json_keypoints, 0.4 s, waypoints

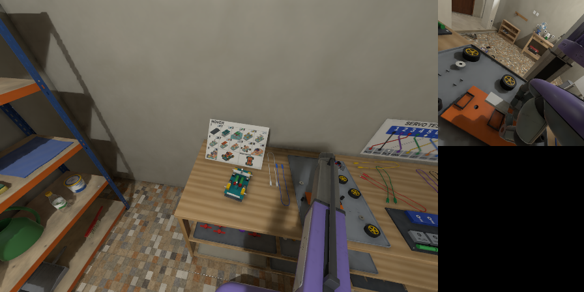R 642 -327 856, 0 -12 -99, -100 3 -1, 3, tips 18 30 104, 19 61 104, 7 34 79, -8 29 71, -17 31 63. Base. Camera 36 188 1679, 75 13 -65, 17 -99 0
{"arm": {"points": [641.0, -311.9, 974.8, 652.9, -327.1, 855.8, 630.2, -326.5, 855.6], "thumb": [17.9, 30.1, 104.0], "index": [18.8, 61.5, 104.4], "middle": [6.8, 34.1, 78.8], "ring": [-8.0, 29.5, 71.2], "little": [-17.2, 31.2, 63.3]}, "base": [0.0, 0.0, 0.000]}

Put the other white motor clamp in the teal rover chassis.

{"arm": {"points": [640.8, -303.4, 992.4, 653.5, -316.4, 873.4, 632.9, -319.1, 873.3], "thumb": [18.0, 31.0, 103.0], "index": [19.2, 59.1, 103.5], "middle": [6.7, 34.0, 78.7], "ring": [-8.2, 29.3, 69.9], "little": [-16.5, 31.4, 63.8]}, "base": [0.5, -0.3, 0.000]}
